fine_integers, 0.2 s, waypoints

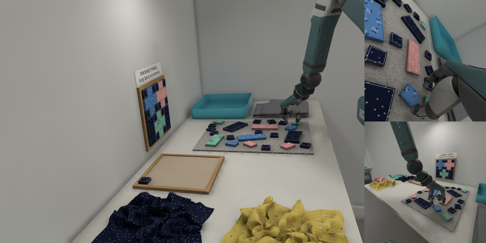R 203 -473 48, -19 -12 -97, 55 -84 0, 27, tips 15 18 124, 15 76 125, 6 43 74. Base. Camera 685 837 518, 0 -95 -30, -99 3 -10
20264,-47324,4760,29336,8749,-3348,2681,1508,1777,12449,1516,7587,12531,629,4329,7420,0,0,0

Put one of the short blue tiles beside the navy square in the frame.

20456,-47067,4395,29424,8557,-3114,2710,1520,1817,12447,1517,7580,12530,630,4336,7360,0,0,-4
